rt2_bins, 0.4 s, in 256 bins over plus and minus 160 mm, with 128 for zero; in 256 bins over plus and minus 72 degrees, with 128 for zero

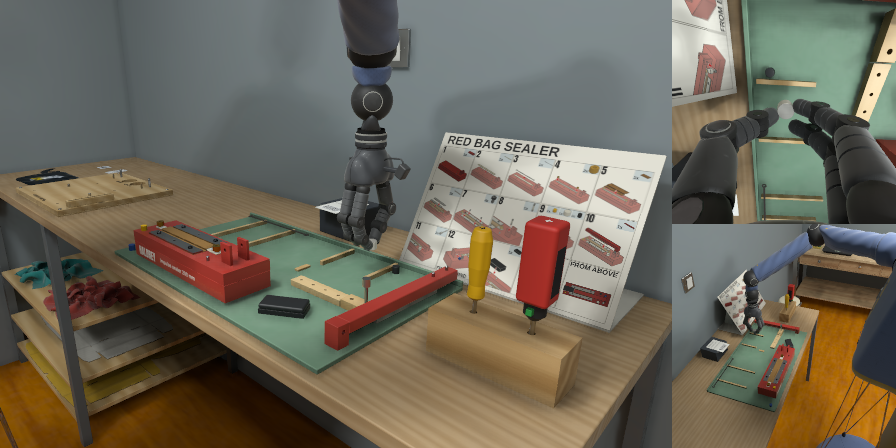R 850 -174 81, 1 1 -100, -98 -19 -1, 15, tips 0 -18 176, 15 20 178, -15 17 178. Camera 261 -917 406, 54 79 -30, 82 -57 0

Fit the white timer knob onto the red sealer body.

0 89 142 175 128 128 119 237 128 128 128 128 128 128 128 128 128
